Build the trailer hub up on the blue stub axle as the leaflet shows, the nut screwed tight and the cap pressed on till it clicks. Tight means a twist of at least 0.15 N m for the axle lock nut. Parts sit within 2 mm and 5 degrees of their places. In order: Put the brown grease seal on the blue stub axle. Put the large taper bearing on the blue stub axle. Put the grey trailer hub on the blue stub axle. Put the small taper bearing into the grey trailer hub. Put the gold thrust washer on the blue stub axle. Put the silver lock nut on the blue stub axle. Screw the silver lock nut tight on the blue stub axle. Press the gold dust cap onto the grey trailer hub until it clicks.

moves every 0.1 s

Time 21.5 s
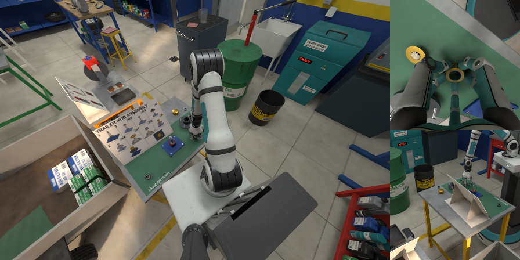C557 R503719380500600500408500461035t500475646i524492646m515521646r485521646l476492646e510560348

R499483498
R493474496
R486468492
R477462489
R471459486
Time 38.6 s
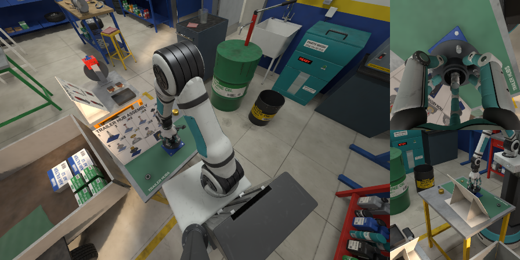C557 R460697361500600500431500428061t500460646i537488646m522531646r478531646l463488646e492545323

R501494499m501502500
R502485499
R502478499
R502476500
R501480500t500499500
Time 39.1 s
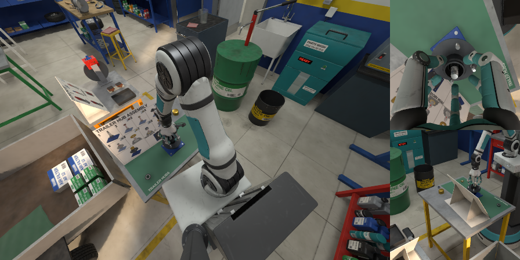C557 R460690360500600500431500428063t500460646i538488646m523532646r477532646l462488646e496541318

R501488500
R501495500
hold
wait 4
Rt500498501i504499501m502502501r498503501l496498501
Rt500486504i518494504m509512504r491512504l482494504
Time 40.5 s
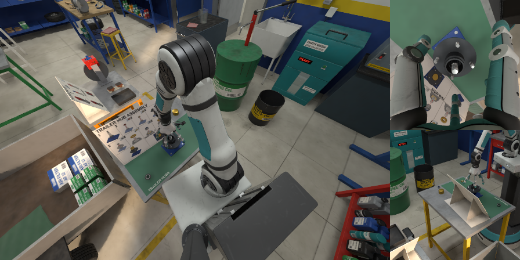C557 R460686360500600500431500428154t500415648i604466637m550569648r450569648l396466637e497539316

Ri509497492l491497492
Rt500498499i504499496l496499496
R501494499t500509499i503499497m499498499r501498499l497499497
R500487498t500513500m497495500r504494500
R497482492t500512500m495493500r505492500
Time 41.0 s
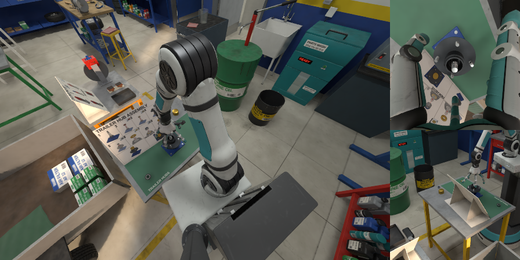C557 R460684360500600500431500428153t500418647i610464632m551569647r449570647l390464632e498538314

R491481481t500509500m494492500r506492500
R484485471500499500500t500506500m494492500r506492500
R480494465t500505500m494492499r506492499
R478502462t500504500m494492500r506491500
R479507462t500504500m494492500r506491500
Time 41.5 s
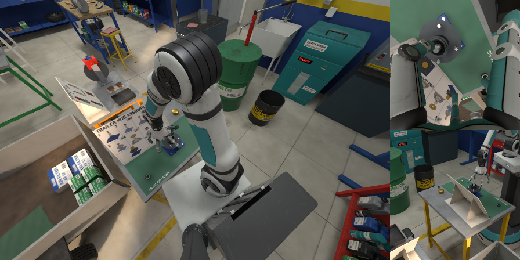C557 R452679348500600501431501428128t500428647i610464631m542558647r458558647l389464631e498535305

R479510463t500506500m494492500r506491500
R479512464t500507500m494491500r507491500
R480515464t500508500m494491500r507491500
R480517464t500507500m493491500r507491500
R481519465t500507500m493491500r507490500
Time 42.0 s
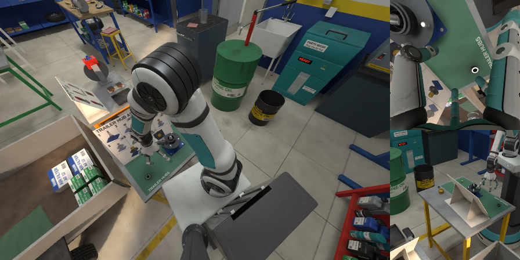C557 R440685328500600501431501428101t500438647i611464631m534546647r467545647l389464631e488538301

R481521466t500507500m493491499r507490498
R482523468t500508500m493490495r507490494
R483525469t500509500m493490491r507490490
R484528472t500510500m494491489r506491488
R486531474t500511496m497496494r503497494
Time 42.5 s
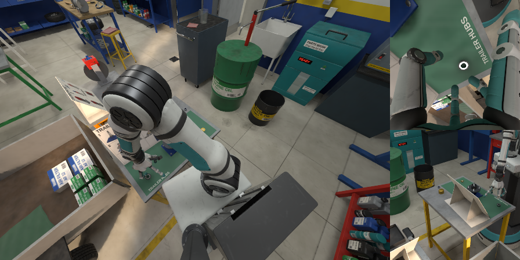C557 R429700309500600500431501427064t500451647i611464631m522530639r479528637l389464631e474546297

R489531479t500512492m497497494r502497495
R493529486t500511489m498498496r501499498
R496524492t500509491m500499499r500499499
R499517496t500507498i501500499m497495497r503496497l499500499
R500510498t500497502i502499498m500500499r500500499l498499498
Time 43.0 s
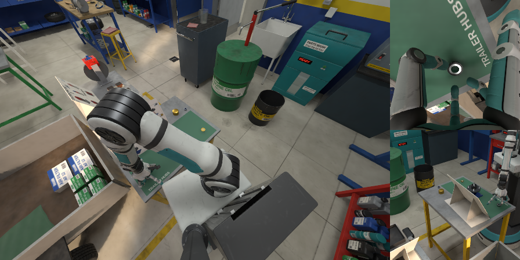C557 R425714302500600500431500427048t500468635i611464631m519526633r481526633l389464631e462556295

R501505500t500499499
R501502500t500502496m499500499r501500500l498499498
Rt500507496i499500501m497495498r503496498l501500501
Rt500501498i501500498m500500501r500501501l499500499
Rt500499499
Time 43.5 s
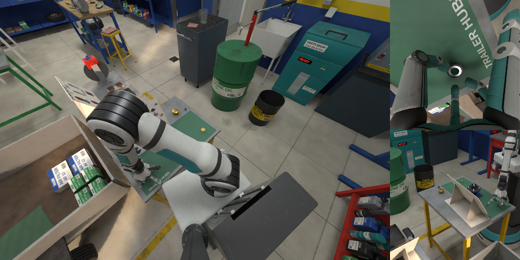C557 R425716302500600500431500427041t500470633i611464631m517523631r483523631l389464631e461558296

hold
Ri504499496l498499498
Ri504499496
hold
Rl499500499
R501502500
R501508499
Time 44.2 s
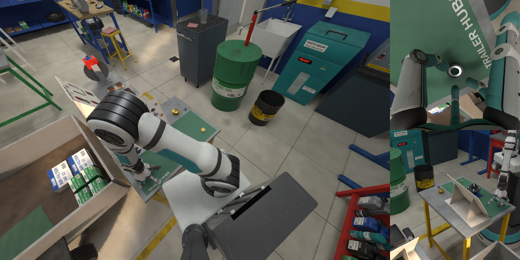C557 R425716302500600500431500427047t500468633i609465632m518525633r482526633l388464630e460558296

R500512499
R500510499l498499498
R501506500
R501502500
Rl499500499
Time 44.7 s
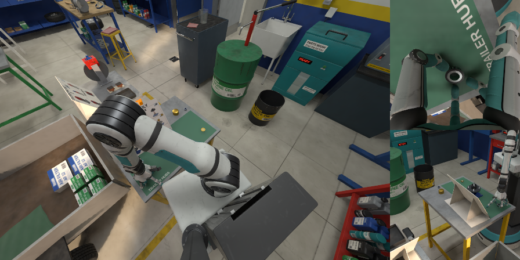C557 R425721302500600500431500427047t500468633i609465632m518525633r482526633l387463629e457562296

hold
Rt500503500m498497500r502497500
Rt500506500m496494500r504494500
Rt500509500m494492500r506491500
Rt500508500m497496500r503496500
Rt500506500m497496500r503495500
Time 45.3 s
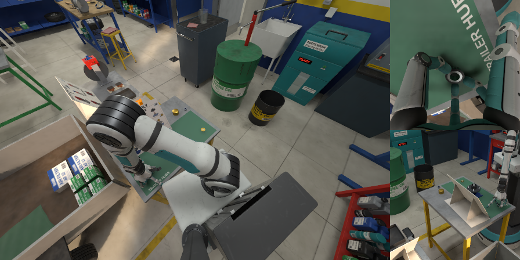C557 R425721302500600500431500427034t500475633i609465632m515520633r486520633l389464631e457561296

Rt500502498i503499497m499498498r501499498
Rt500503497i501499499m497496497r502497497l501500501
Ri499500501l503501503
Ri498501502l504501504
Ri497501502m498497498r501498499l505501504
hold
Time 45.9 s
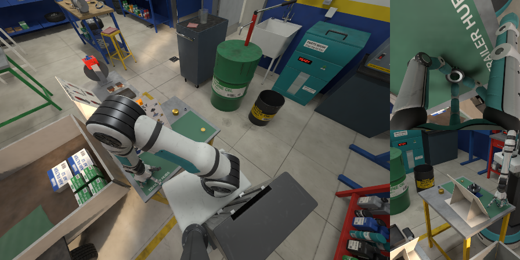C557 R424721302500600500431500427032t500476632i607465634m514519633r486519632l393465635e457561296

hold
R502498500i495501503
R502496500i494502504l499500499
R501489500
R502482502t500505497i494502504m498496498r502497498l499500499
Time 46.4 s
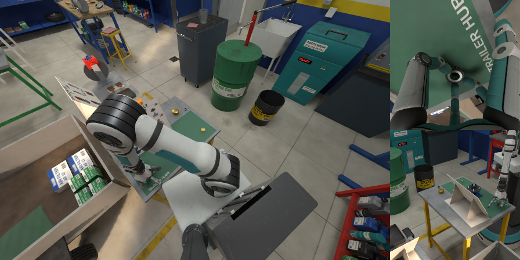C557 R425719302500600500431500427032t500476633i601467639m514519632r486519632l399467639e459560296

R506473508t500504498i494502504m498497499r502498499l499500499
R511467515i494502503
R517463525i496501502m498497498
R522463533i497501502m498496497r502497498l498499498
R524465539t500504497i497501502l498499498
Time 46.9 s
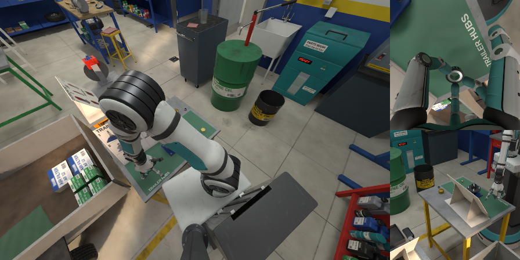C557 R430704311499600500431500427032t500476633i594469642m514520633r486520633l402468641e473547300

R525468541t500505497i496501502
R527471542m497496497l497499498
R528474543
R528476544
R528478545
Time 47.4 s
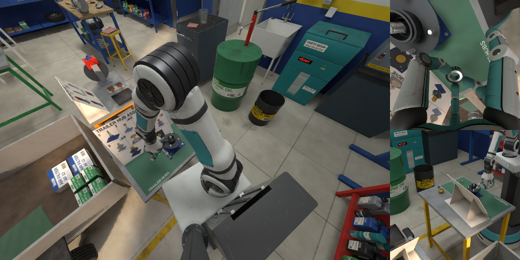C557 R444687335499600499431499427032t500476633i590471645m514520633r486520633l403468642e490538306

R529481546
R529485546
R526492541
R522498535
R515505523
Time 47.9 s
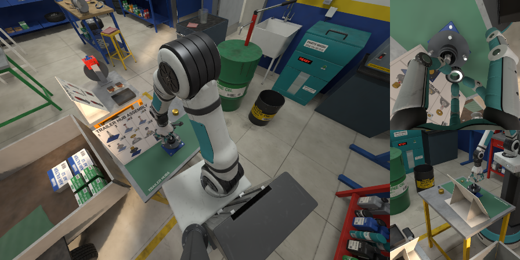C557 R458681357499600499431499428032t500476633i590471645m514520633r486520633l402468641e499537312

R508509512
R503508504
R502504501
hold
R501500499
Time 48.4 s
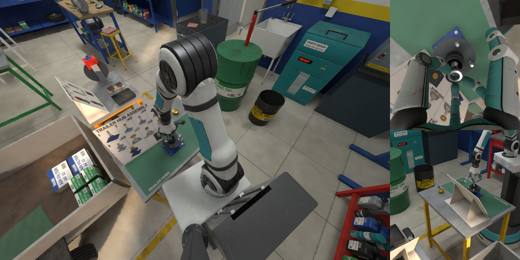C557 R460685360500600500431500427032t500476633i590471645m514520633r486520633l402468641e498539315

R501500500
hold
R501499500
hold
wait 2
R502501500
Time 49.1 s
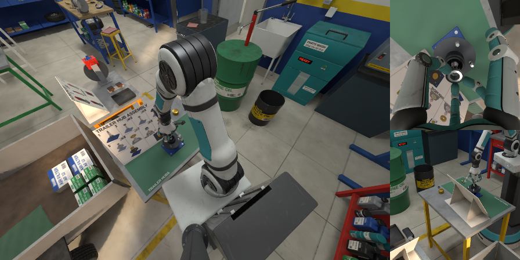C557 R460685360500600500431500427032t500476633i590471645m514520633r486520633l402468641e498539315

R502503500
R502507500
R501509500
R501511500
R501511500
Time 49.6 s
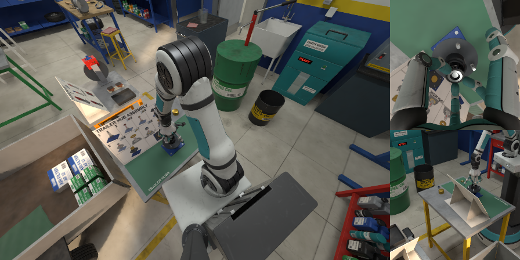C557 R460690361500600500431500427032t500476633i590471645m514520633r486520633l402468641e495541318

R502510499
R502509499
R502507500
R501505500
hold
